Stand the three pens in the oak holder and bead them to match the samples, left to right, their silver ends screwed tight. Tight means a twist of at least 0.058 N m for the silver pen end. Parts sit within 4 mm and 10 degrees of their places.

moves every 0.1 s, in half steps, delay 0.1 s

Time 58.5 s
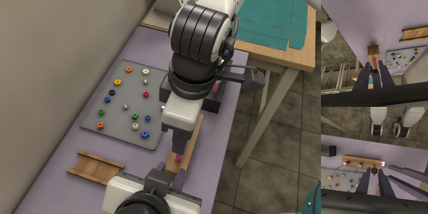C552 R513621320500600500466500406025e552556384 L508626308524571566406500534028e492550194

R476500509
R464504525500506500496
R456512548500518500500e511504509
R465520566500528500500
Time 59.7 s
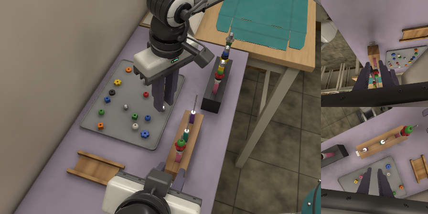C552 R505633355500600499419499441021e568563395 L508626308524571566406500534028e492550193

R503526570502536499500e531504512
R504528572500538500500
R505528574500536500500
R504524565500530500500
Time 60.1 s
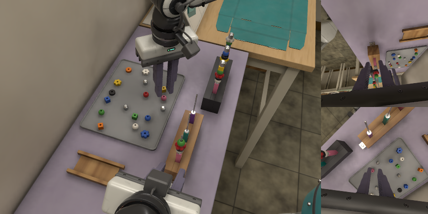C552 R506639371500600500406500466021e575565397 L508626308524571566406500534028e492550194

R502518551501520502500
R503512530
R501504512502502499500
hold
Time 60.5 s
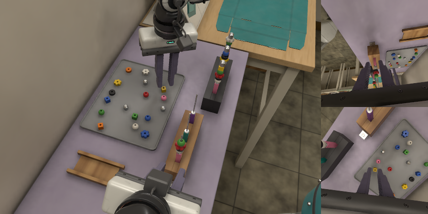C552 R507643380500600500402499478021e579567399 L508626308524571566406500534028e492550194

hold
hold
R498514499500502500500
R496530499
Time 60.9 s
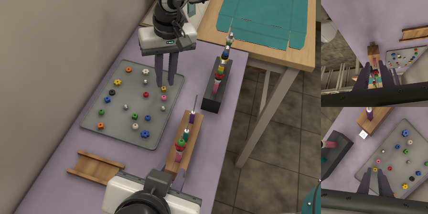C552 R506643380500600500402500479021e579567399 L508626308524571566406500534028e492550194

R498536499500502500500
R500530500
R500518500
hold
